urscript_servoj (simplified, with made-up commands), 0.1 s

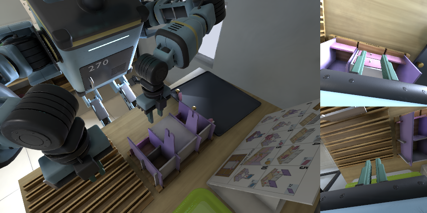R joints 134 49 -91 98 -81 97 -130, 533 -269 948, 0 0 -100, 0 100 0, 12. L joints 138 10 -107 102 -76 73 -91, 440 -14 861, -1 0 -100, -3 100 0, 36. Torso joints 335. Base. Camera 746 -237 1322, -53 43 -73, 66 75 -4
right: servoj([2.3319, 0.8506, -1.5846, 1.7122, -1.4208, 1.6860, -2.2749])
right: rq_move(228)
left: servoj([2.4097, 0.1755, -1.8710, 1.7723, -1.3278, 1.2745, -1.5958])
left: rq_move(171)
set_torso([0.335])
set_base([0.000, 0.000, 0.0000])

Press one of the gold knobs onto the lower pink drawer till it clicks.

right: servoj([2.3329, 0.8512, -1.5839, 1.7138, -1.4204, 1.6868, -2.2738])
right: rq_move(135)
left: servoj([2.4147, 0.2673, -1.8721, 1.8724, -1.2724, 1.2686, -1.4671])
